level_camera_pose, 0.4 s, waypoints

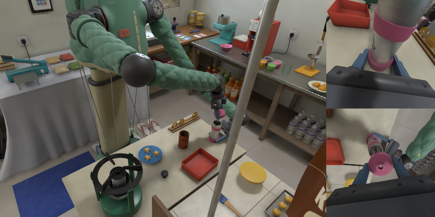R 333 749 1000, 27 96 5, 39 -16 91, 63. L 334 936 999, -83 40 -39, -43 -1 90, 62. Camera 956, 1 59 81, 100 -2 0
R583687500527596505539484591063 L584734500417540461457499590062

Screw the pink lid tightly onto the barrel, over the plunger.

R583690500527596505539485591053 L584734500417540461457499590053
